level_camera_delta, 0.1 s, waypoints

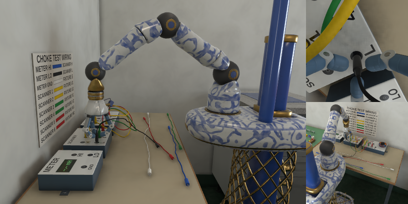R -211 329 859, 0 100 -1, 54 -1 -84, 24, tips 0 -20 132, 17 10 133, -17 10 133. Base. Camera 1210, 1 21 98, 100 -3 0

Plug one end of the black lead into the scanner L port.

R500497499501500500490t500505500i495497500m504497500 B500500500
